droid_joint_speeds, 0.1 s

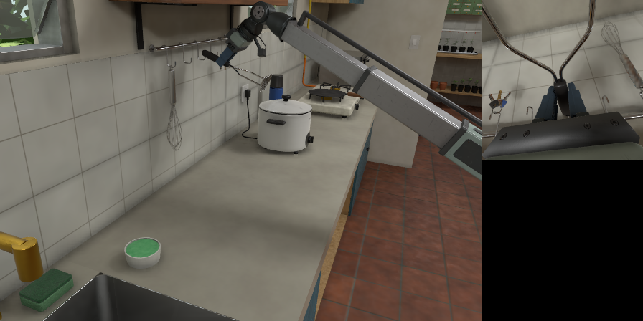R joints 54 116 274 265 7 -75 -9, 704 -858 434, 47 -46 -75, 69 72 0, 24. Camera 1168 438 627, -36 -85 -38, -93 38 3

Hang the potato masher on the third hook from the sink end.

[-0.01, -0.02, -0.006, -0.006, 0.00, 0.02, 0.00, 1.00]
